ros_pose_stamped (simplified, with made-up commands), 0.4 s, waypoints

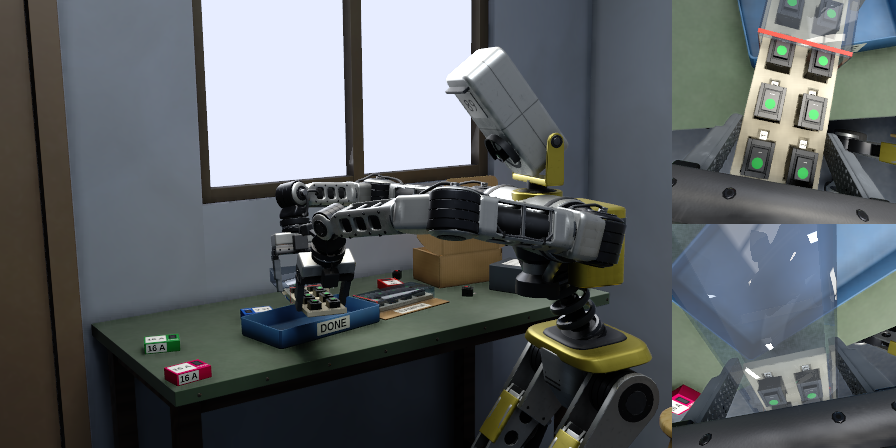R 479 -283 128, 0 26 -97, -100 0 0, 89. L 481 -111 130, 0 -47 -88, -100 0 0, 83. Base. Camera 910 1453 557, -28 -95 -16, -96 29 -3
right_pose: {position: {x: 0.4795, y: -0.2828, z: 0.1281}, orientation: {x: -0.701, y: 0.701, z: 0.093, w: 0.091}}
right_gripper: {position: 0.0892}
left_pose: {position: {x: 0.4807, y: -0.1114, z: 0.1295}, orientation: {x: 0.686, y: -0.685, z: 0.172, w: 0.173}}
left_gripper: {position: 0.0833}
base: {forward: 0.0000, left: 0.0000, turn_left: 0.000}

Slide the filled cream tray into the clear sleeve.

right_pose: {position: {x: 0.4794, y: -0.2829, z: 0.1288}, orientation: {x: -0.702, y: 0.701, z: 0.093, w: 0.090}}
right_gripper: {position: 0.0866}
left_pose: {position: {x: 0.4820, y: -0.1588, z: 0.1295}, orientation: {x: 0.688, y: -0.681, z: 0.177, w: 0.174}}
left_gripper: {position: 0.0763}
base: {forward: -0.0004, left: 0.0000, turn_left: 0.000}
